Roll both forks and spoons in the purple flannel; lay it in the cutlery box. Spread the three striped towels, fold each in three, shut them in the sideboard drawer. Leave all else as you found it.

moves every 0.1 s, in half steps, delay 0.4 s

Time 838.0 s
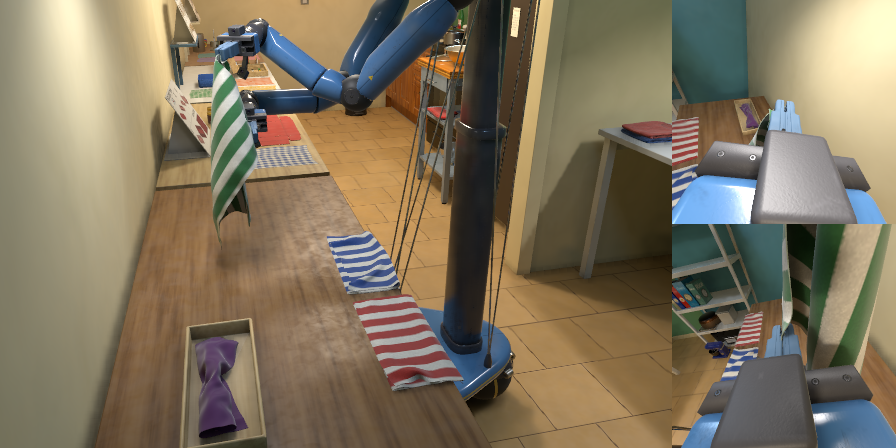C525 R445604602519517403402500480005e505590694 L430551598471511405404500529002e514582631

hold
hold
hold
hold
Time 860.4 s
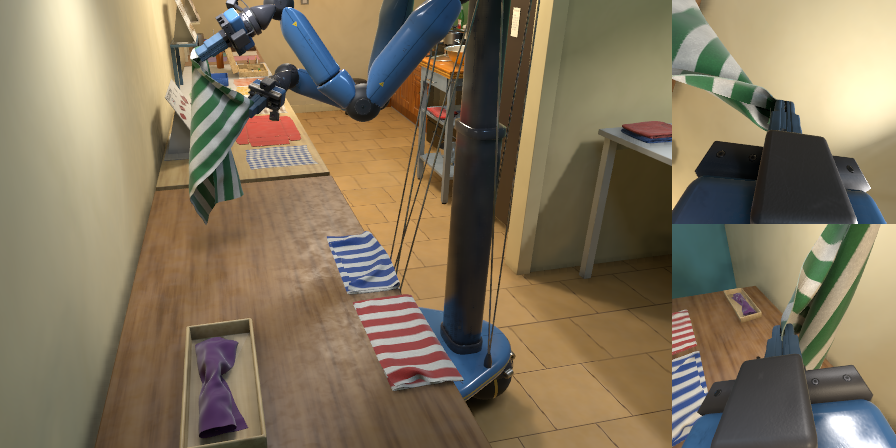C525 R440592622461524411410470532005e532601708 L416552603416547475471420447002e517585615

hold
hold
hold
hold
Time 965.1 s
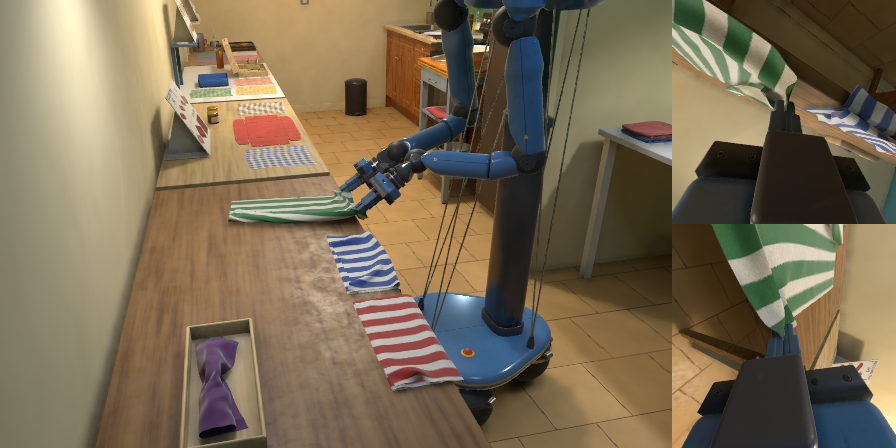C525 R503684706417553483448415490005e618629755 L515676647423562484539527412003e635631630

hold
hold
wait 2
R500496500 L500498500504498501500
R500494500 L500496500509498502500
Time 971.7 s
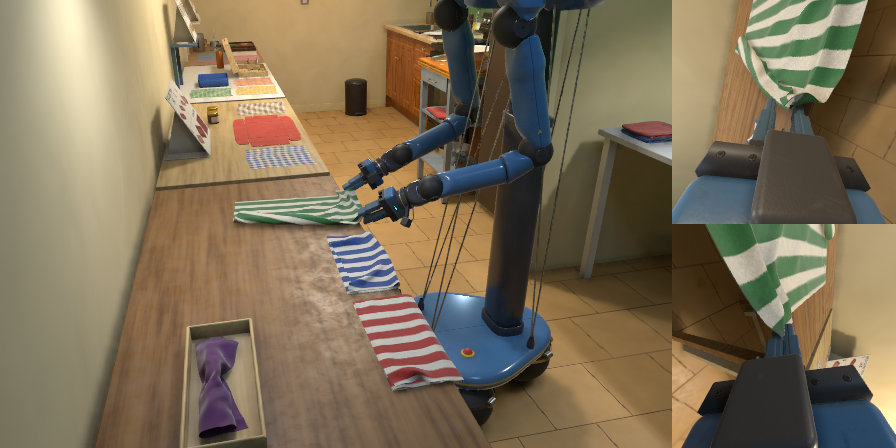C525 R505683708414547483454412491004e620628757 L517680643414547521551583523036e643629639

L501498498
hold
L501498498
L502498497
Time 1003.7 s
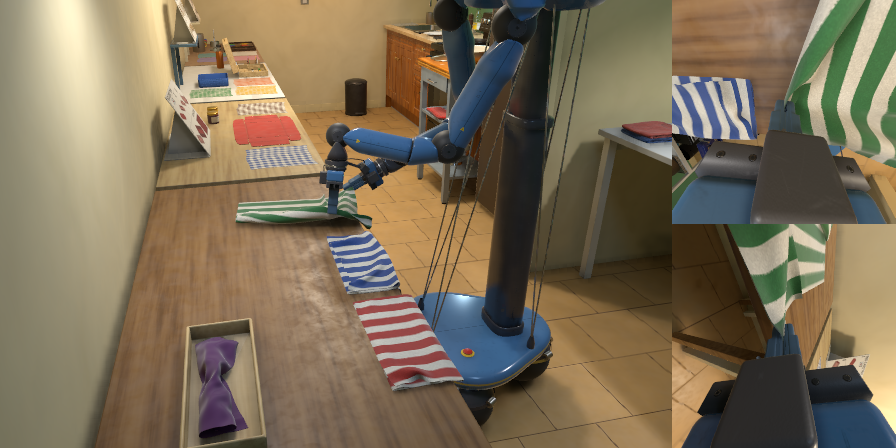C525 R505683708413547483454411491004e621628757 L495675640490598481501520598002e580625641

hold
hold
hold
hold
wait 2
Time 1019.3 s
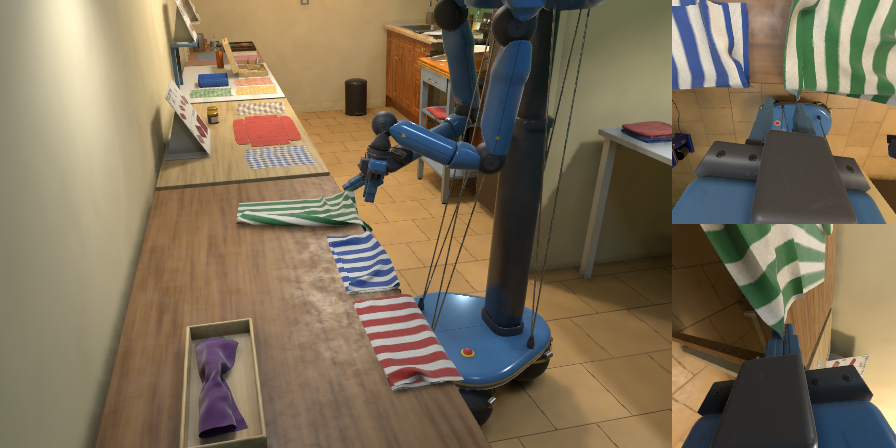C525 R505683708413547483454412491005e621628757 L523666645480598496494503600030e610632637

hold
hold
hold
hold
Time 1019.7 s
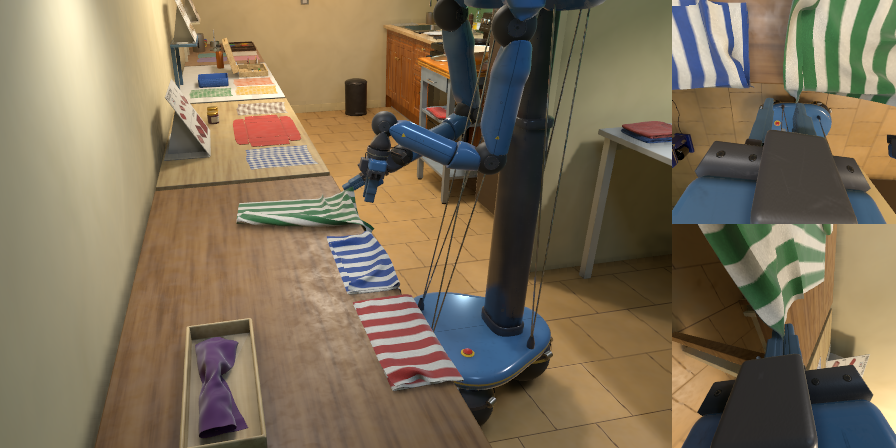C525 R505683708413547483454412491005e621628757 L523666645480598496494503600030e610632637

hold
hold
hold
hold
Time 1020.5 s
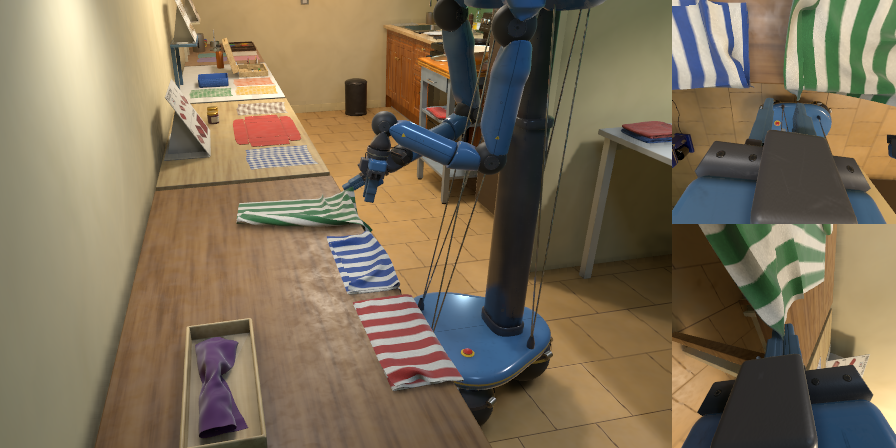C525 R505683708413547483454412491005e621628757 L523666645480598496494503600030e610632637

hold
hold
hold
hold
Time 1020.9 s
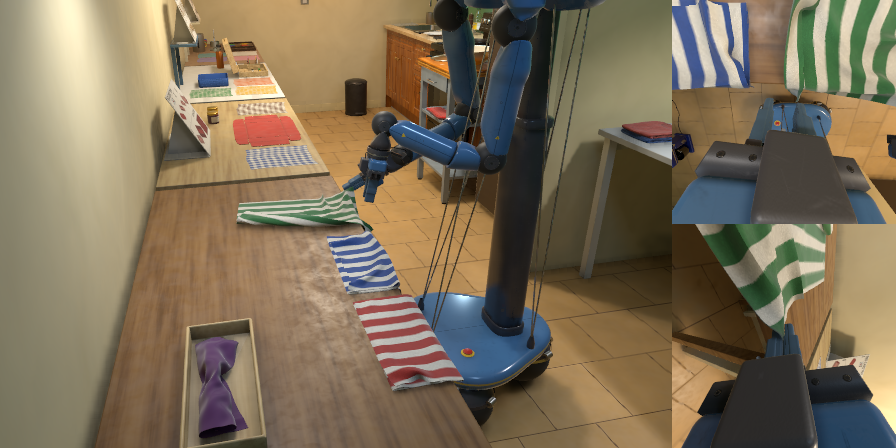C525 R505683708413547483454412491005e621628757 L523666645480598496494503600030e610632637

hold
hold
hold
hold
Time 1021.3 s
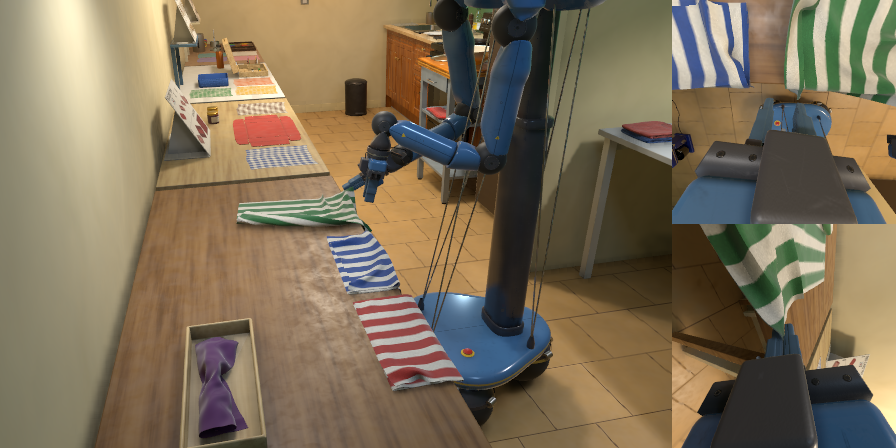C525 R505683708413547483454412491005e621628757 L523666645480598496494503600030e610632637

hold
hold
hold
hold
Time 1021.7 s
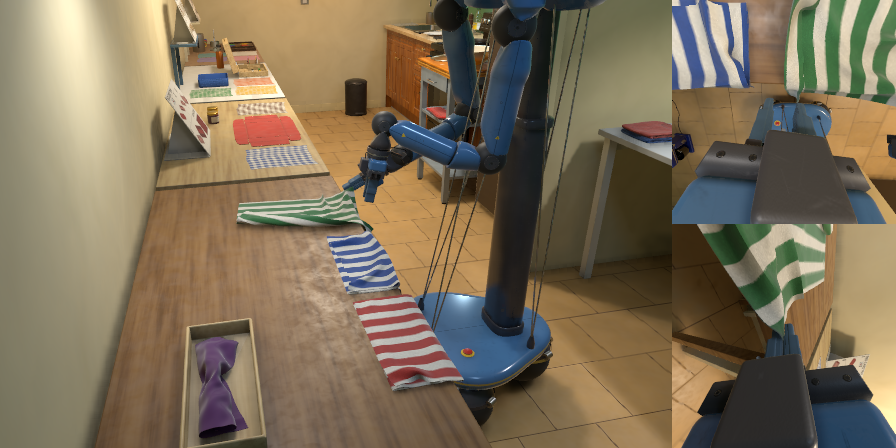C525 R505683708413547483454412491005e621628757 L523666645480598496494503600030e610632637

hold
hold
hold
hold
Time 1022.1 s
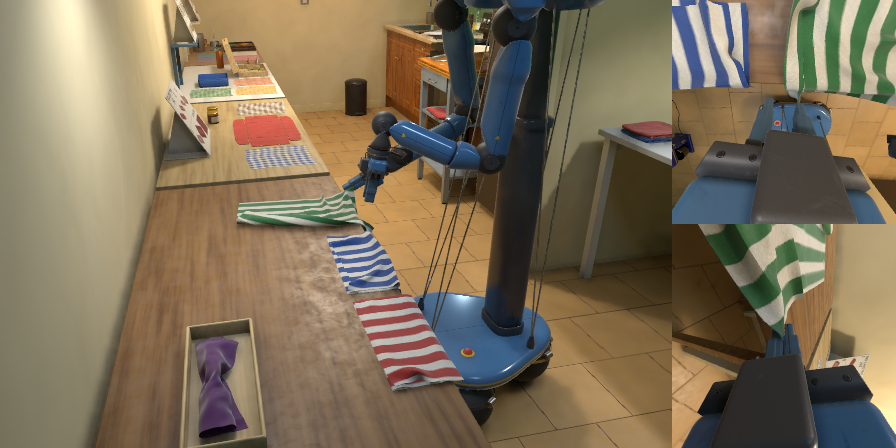C525 R505683708413547483454412491005e621628757 L523666645480598496494503600030e610632637

hold
hold
hold
hold
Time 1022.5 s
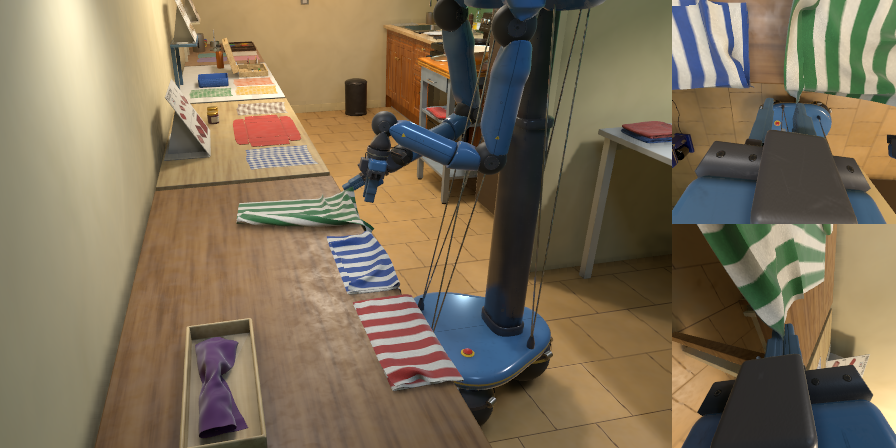C525 R505683708413547483454412491005e621628757 L523666645480598496494503600030e610632637

hold
hold
hold
hold
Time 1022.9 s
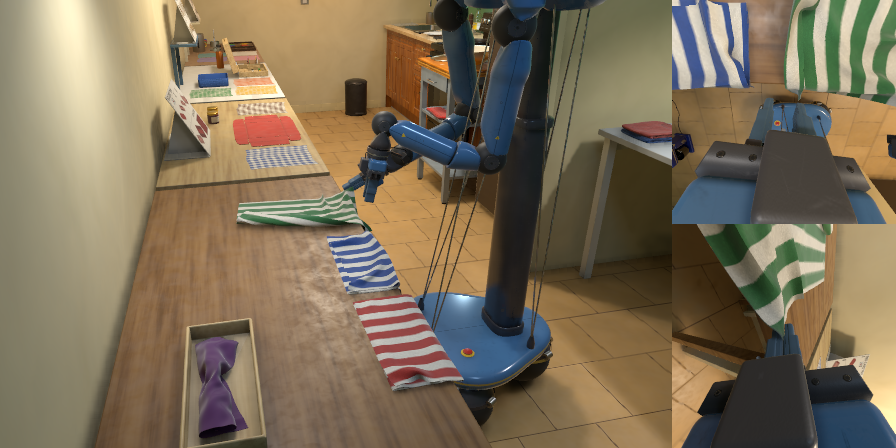C525 R505683708413547483454412491005e621628757 L523666645480598496494503600030e610632637

hold
hold
hold
hold
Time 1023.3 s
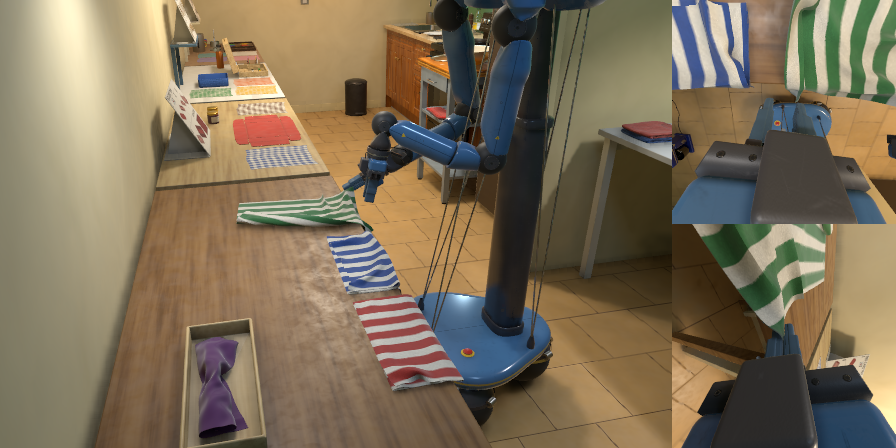C525 R505683708413547483454412491005e621628757 L523666645480598496494503600030e610632637

hold
hold
hold
hold
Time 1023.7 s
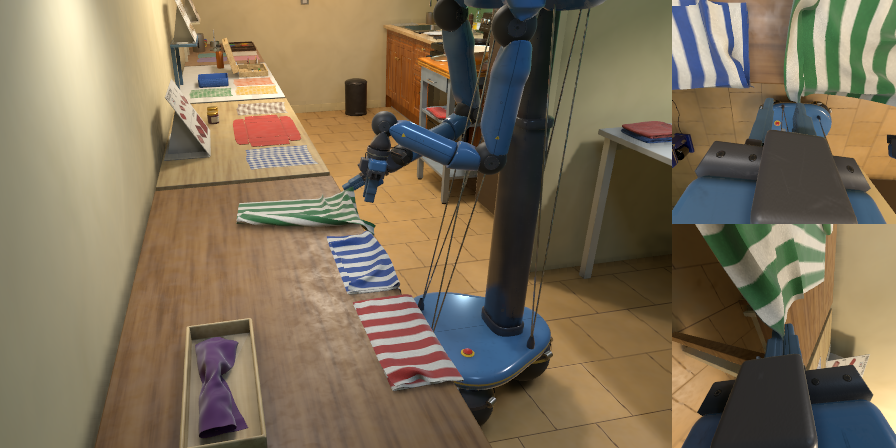C525 R505683708413547483454412491005e621628757 L523666645480598496494503600030e610632637

hold
hold
hold
hold
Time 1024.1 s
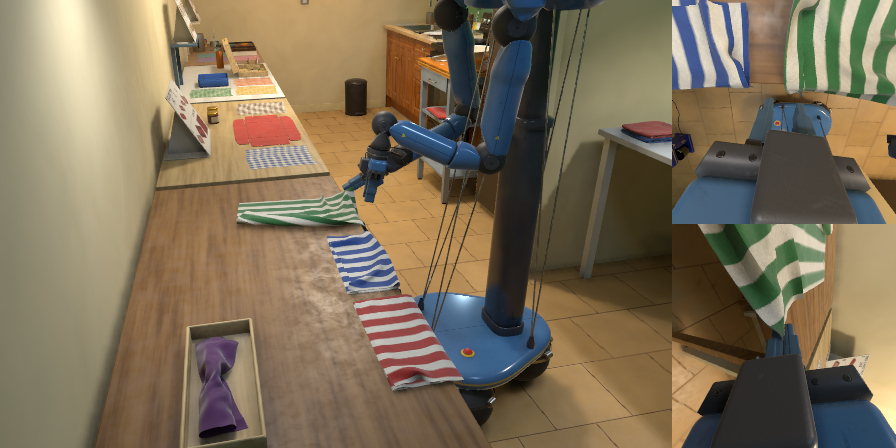C525 R505683708413547483454412491005e621628757 L523666645480598496494503600030e610632637

hold
hold
hold
hold
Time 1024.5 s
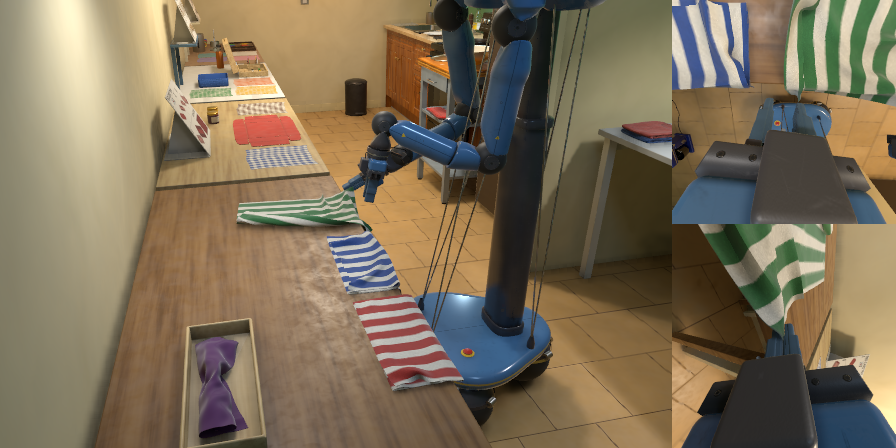C525 R505683708413547483454412491005e621628757 L523666645480598496494503600030e610632637

hold
hold
hold
hold
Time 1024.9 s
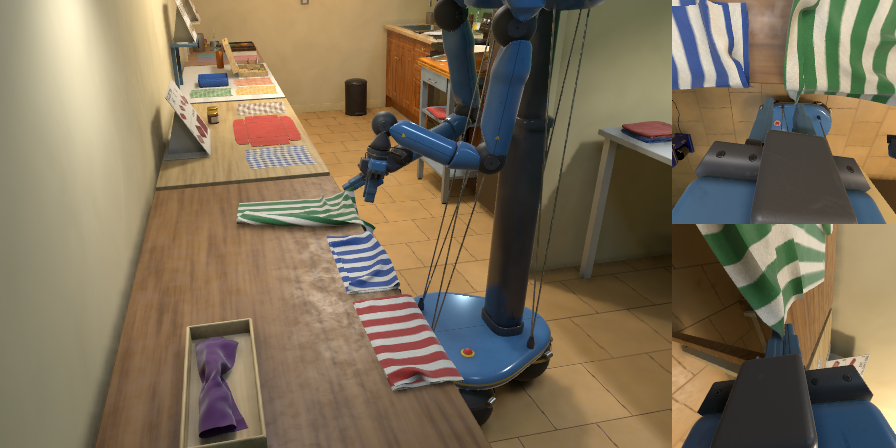C525 R505683708413547483454412491005e621628757 L523666645480598496494503600030e610632637

hold
hold
L503502500498502503515
L504502501496506505500
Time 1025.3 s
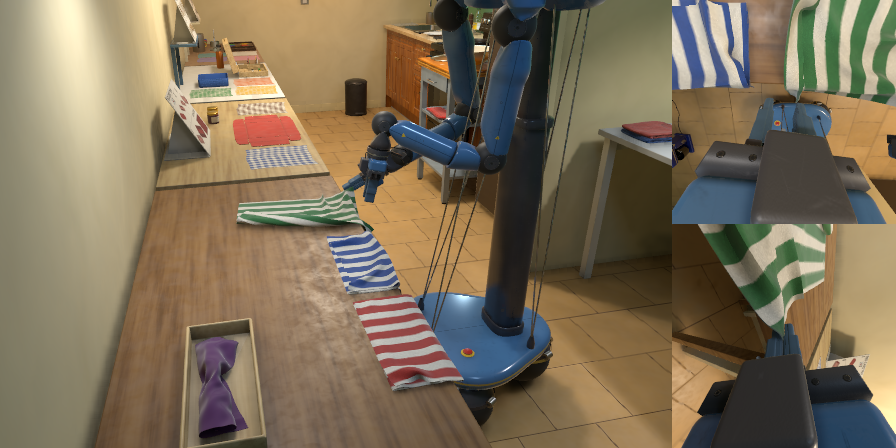C525 R505683708413547483454412491005e621628757 L523666645480598496494503600030e610632637

L510504500494512508500
L514508501489516512500
L518510503485520514500
L519510504484522518500
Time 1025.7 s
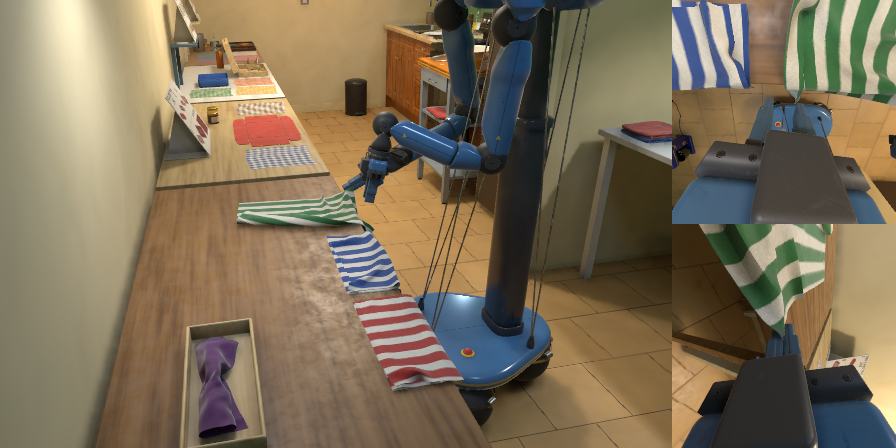C525 R505683708413547483454412491005e621628757 L523667645479598495495504600030e611632637

L520512503484524518500
L520510503482524517500
L520510503482524517500
L521512506484524518500
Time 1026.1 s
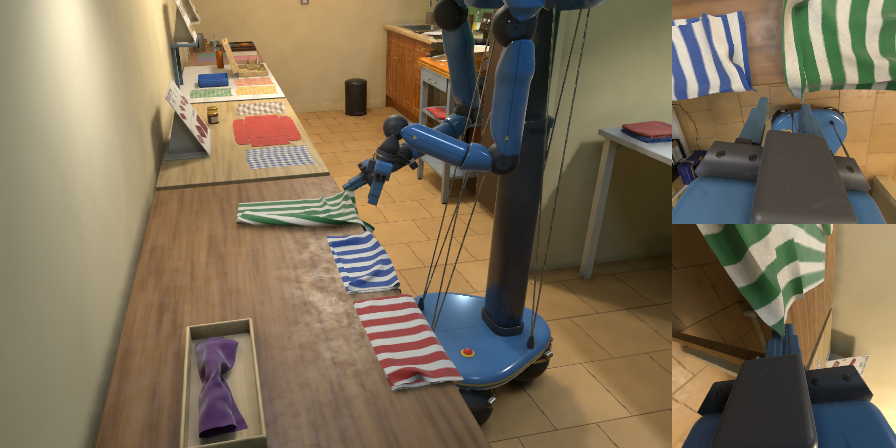C525 R505683708413547483454412491005e621628757 L526668645468594490508513599045e619633636

L521512506484524518500
L519510504484524518500
L519510504484524518500
L521510506482524517500
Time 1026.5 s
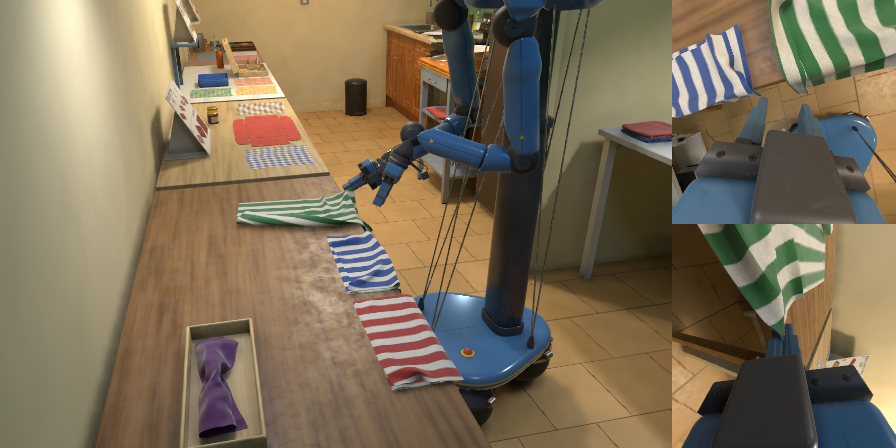C525 R505683708413547483454412491005e621628757 L531671646454587485523528593045e632631632

L519510504485522514500
R500500500 L516508505489518512500
L512504504493512510500
L506502502495508506500
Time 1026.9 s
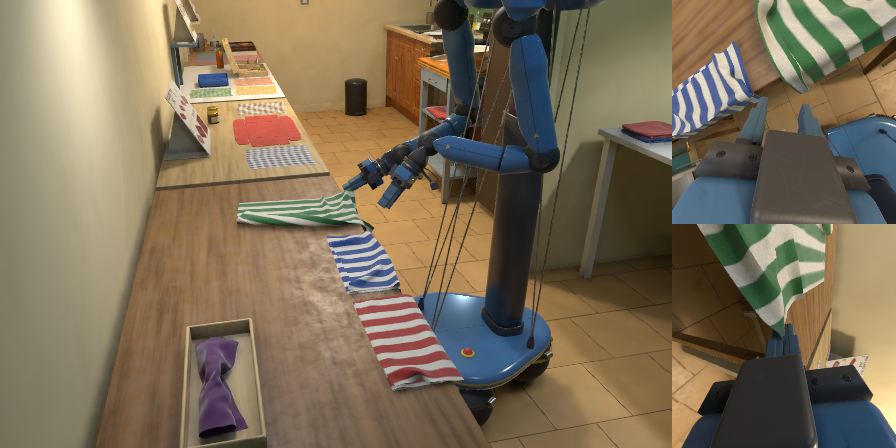C525 R505683708413547483454412491005e621628757 L535673647439578485535544583045e643628626

L503502500
hold
hold
hold
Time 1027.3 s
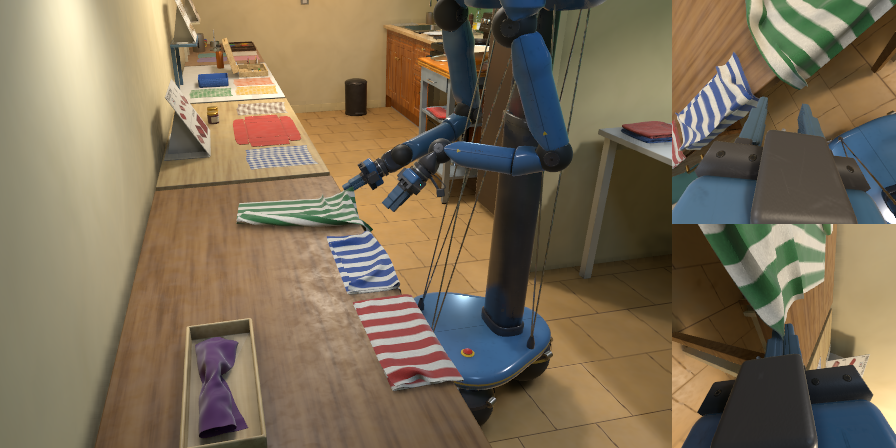C525 R505683708413547483454412491005e621628757 L538675648431571487541554574045e650625620

hold
hold
hold
hold
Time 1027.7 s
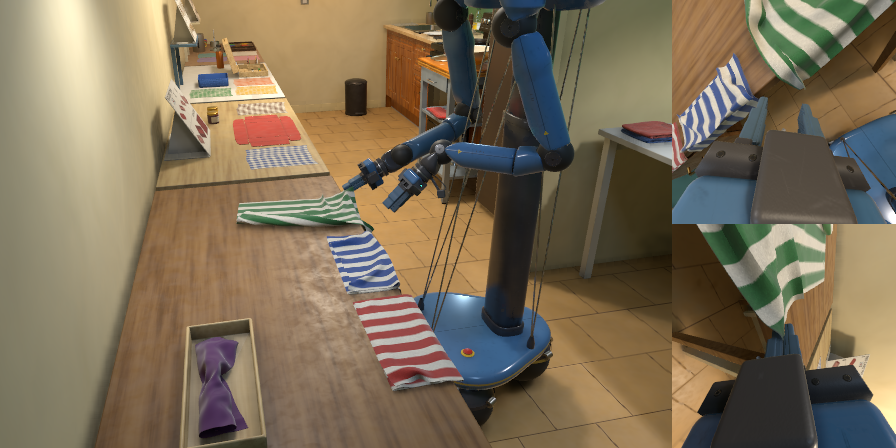C525 R505683708413547483454412491005e621628757 L538675648431571487541554574045e650625620

hold
hold
hold
hold
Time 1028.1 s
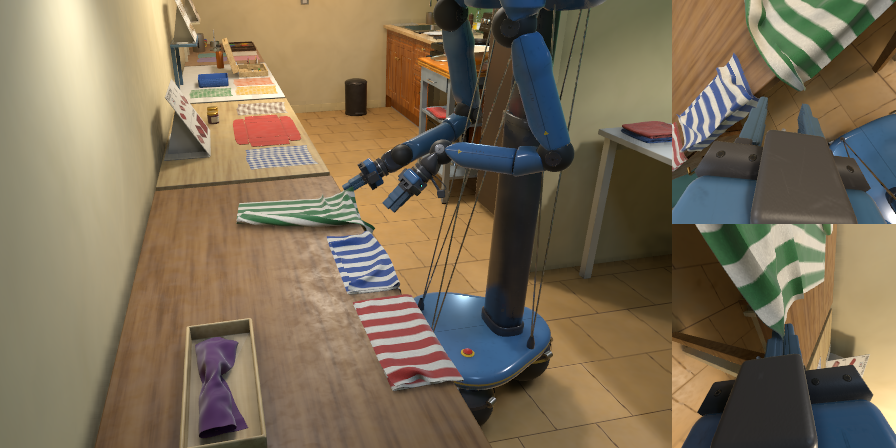C525 R505683708413547483454412491005e621628757 L538675648431571487541554574045e650625620

hold
hold
hold
hold
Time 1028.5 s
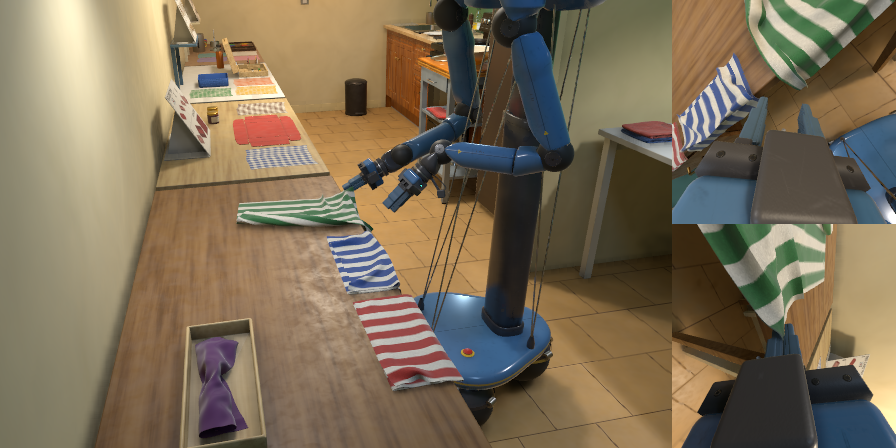C525 R505683708413547483454412491005e621628757 L538675648431571487541554574045e650625620

hold
hold
hold
hold
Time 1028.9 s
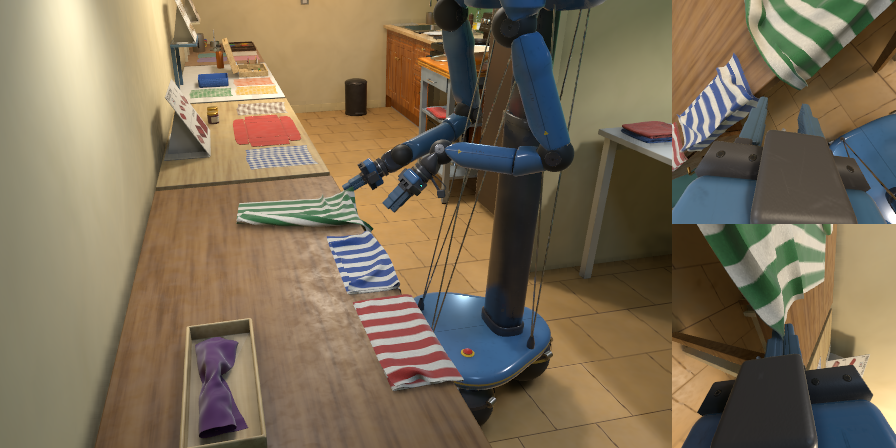C525 R505683708413547483454412491005e621628757 L538675648431571487541554574045e650625620

hold
hold
hold
hold
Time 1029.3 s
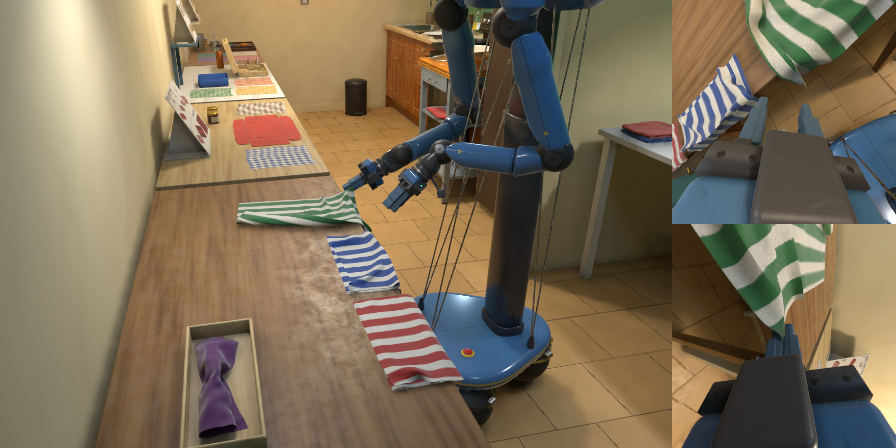C525 R505683708413547483454412491005e621628757 L538675648431571487541554574045e650625620

hold
hold
hold
hold
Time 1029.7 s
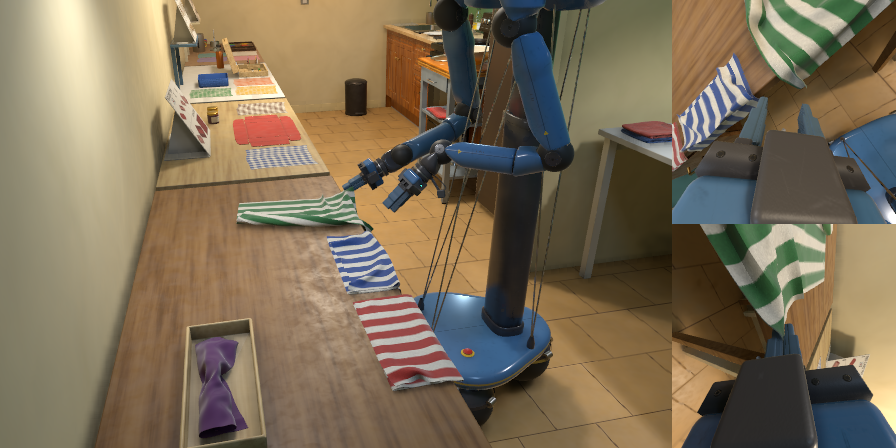C525 R505683708413547483454412491005e621628757 L538675648431571487541554574045e650625620

hold
hold
hold
hold
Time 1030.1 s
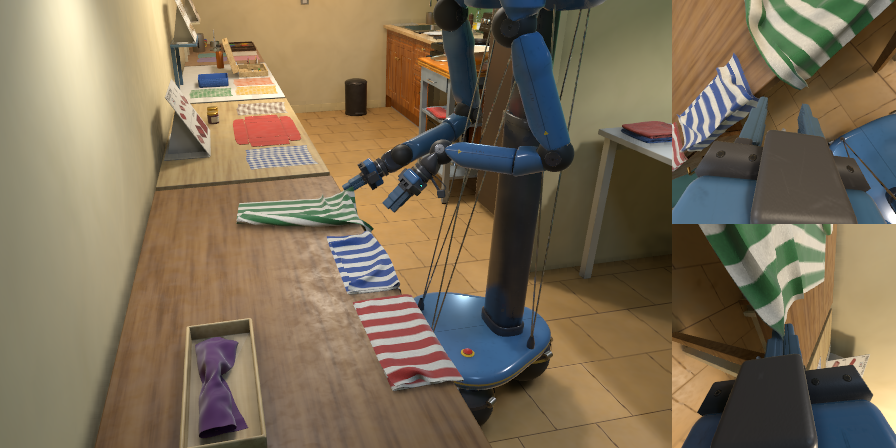C525 R505683708413547483454412491005e621628757 L538675648431571487541554574045e650625620

hold
hold
hold
hold
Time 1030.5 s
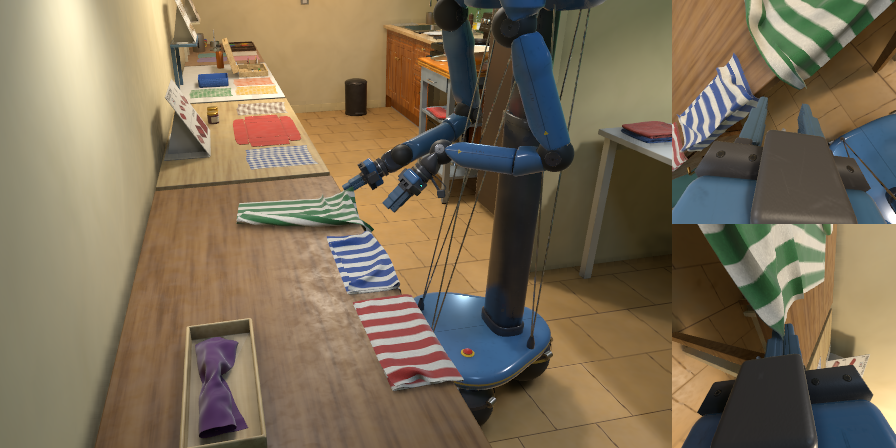C525 R505683708413547483454412491005e621628757 L538675648431571487541554574045e650625620

hold
hold
hold
hold
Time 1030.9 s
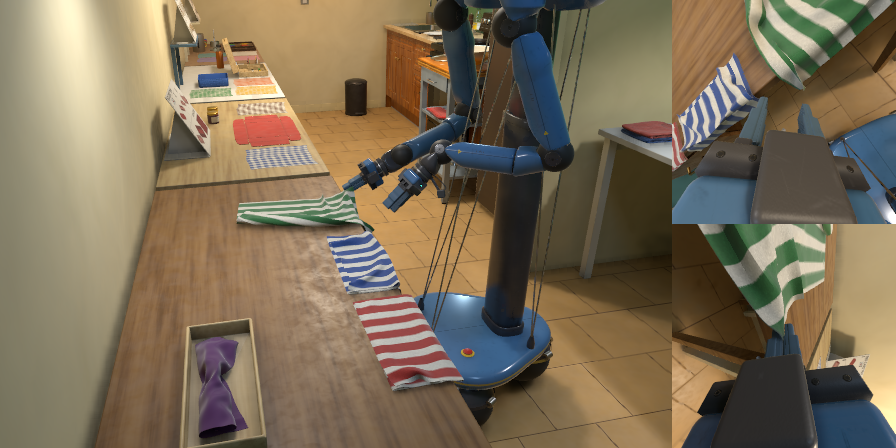C525 R505683708413547483454412491005e621628757 L538675648431571487541554574045e650625620

hold
hold
hold
hold
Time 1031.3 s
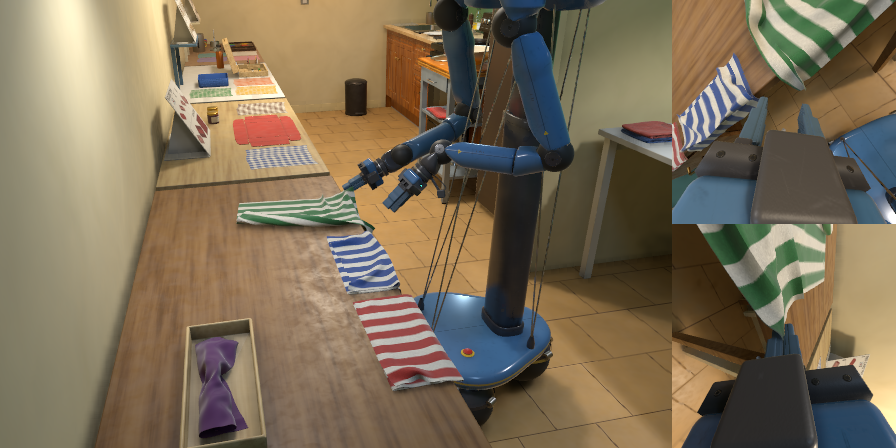C525 R505683708413547483454412491005e621628757 L538675648431571487541554574045e650625620

hold
hold
hold
hold
